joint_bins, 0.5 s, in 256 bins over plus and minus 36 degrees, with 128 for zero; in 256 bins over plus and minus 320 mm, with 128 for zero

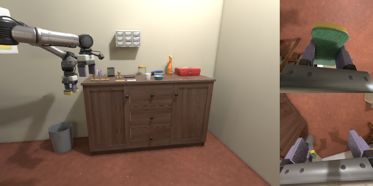R joints 80 -2 -87 51 -100 87 -127, 627 54 950, 0 0 -100, 0 -100 0, 94. L joints 38 50 -69 118 53 -87 150, 383 226 799, 0 0 -100, 100 -4 0, 46. Torso joints 433. Base. Camera 1066 -717 1067, -17 95 -27, 99 17 0

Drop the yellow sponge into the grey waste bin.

128 128 128 127 128 128 128 255 128 128 128 128 128 128 128 118 110 128 128 128
